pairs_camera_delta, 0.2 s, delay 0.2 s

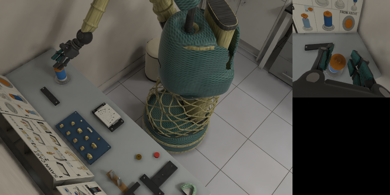R -504 -200 1594, -75 56 36, -33 -78 53, 53. Base. Camera 1361, 3 -57 -82

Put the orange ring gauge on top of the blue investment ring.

position x=+51 y=-39 z=-28 grip=+42 | base forward=+0 left=+0 turn_left=+0.0
